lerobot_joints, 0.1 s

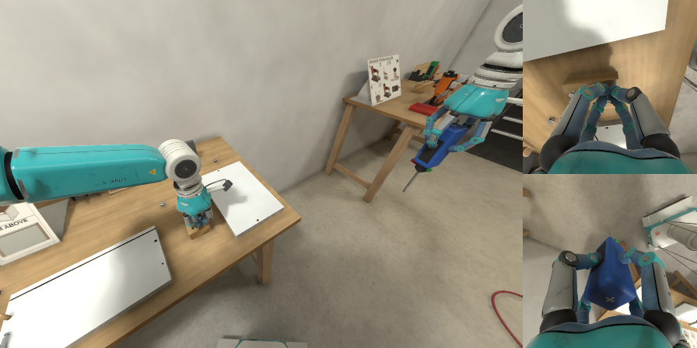R joints 53 54 -54 67 75 -82 -90, 536 -417 257, 1 0 -100, -33 94 0, 34, tips 0 -23 121, 23 0 121, 0 25 122, -24 0 122. L joints 39 24 -63 67 -132 71 -62, 435 181 51, 0 1 -100, -34 -94 -1, 5, tips 0 7 124, 8 0 123, 0 -11 124, -10 0 124. Torso joints 679. Base. Head 2 42. Camera 160 3 480, 74 3 -67, 3 -100 0
{"right_j1.pos": 52.6, "right_j2.pos": 54.5, "right_j3.pos": -53.6, "right_j4.pos": 67.1, "right_j5.pos": 75.2, "right_j6.pos": -81.9, "right_j7.pos": -90.0, "right_grip.pos": 27, "right_thumb_x.pos": 0.0, "right_thumb_y.pos": -23.3, "right_thumb_z.pos": 121.1, "right_index_x.pos": 23.4, "right_index_y.pos": 0.0, "right_index_z.pos": 121.1, "right_middle_x.pos": 0.0, "right_middle_y.pos": 24.6, "right_middle_z.pos": 122.0, "right_ring_x.pos": -24.4, "right_ring_y.pos": 0.0, "right_ring_z.pos": 121.7, "left_j1.pos": 39.0, "left_j2.pos": 23.9, "left_j3.pos": -63.2, "left_j4.pos": 66.8, "left_j5.pos": -131.8, "left_j6.pos": 70.6, "left_j7.pos": -61.5, "left_grip.pos": 4, "left_thumb_x.pos": 0.0, "left_thumb_y.pos": 6.7, "left_thumb_z.pos": 123.8, "left_index_x.pos": 8.0, "left_index_y.pos": 0.0, "left_index_z.pos": 123.4, "left_middle_x.pos": 0.0, "left_middle_y.pos": -11.4, "left_middle_z.pos": 124.1, "left_ring_x.pos": -9.8, "left_ring_y.pos": 0.0, "left_ring_z.pos": 123.6, "t1.pos": 679.2, "forward.pos": 0.0, "left.pos": 0.0, "turn_left.pos": 0.0, "pan.pos": 2.0, "tilt.pos": 42.0}

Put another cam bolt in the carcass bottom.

{"right_j1.pos": 52.6, "right_j2.pos": 54.5, "right_j3.pos": -53.6, "right_j4.pos": 67.3, "right_j5.pos": 75.2, "right_j6.pos": -82.0, "right_j7.pos": -89.9, "right_grip.pos": 16, "right_thumb_x.pos": 0.0, "right_thumb_y.pos": 14.8, "right_thumb_z.pos": 92.5, "right_index_x.pos": -23.6, "right_index_y.pos": 0.0, "right_index_z.pos": 70.1, "right_middle_x.pos": 1.0, "right_middle_y.pos": -24.4, "right_middle_z.pos": 74.0, "right_ring_x.pos": 23.7, "right_ring_y.pos": 0.0, "right_ring_z.pos": 75.6, "left_j1.pos": 39.0, "left_j2.pos": 23.9, "left_j3.pos": -63.2, "left_j4.pos": 66.8, "left_j5.pos": -131.9, "left_j6.pos": 70.6, "left_j7.pos": -61.5, "left_grip.pos": 9, "left_thumb_x.pos": 0.0, "left_thumb_y.pos": 10.7, "left_thumb_z.pos": 122.8, "left_index_x.pos": 12.0, "left_index_y.pos": 0.0, "left_index_z.pos": 122.5, "left_middle_x.pos": 0.0, "left_middle_y.pos": -15.4, "left_middle_z.pos": 123.1, "left_ring_x.pos": -13.8, "left_ring_y.pos": 0.0, "left_ring_z.pos": 122.6, "t1.pos": 679.3, "forward.pos": 0.1, "left.pos": 0.0, "turn_left.pos": 0.0, "pan.pos": 1.9, "tilt.pos": 42.0}
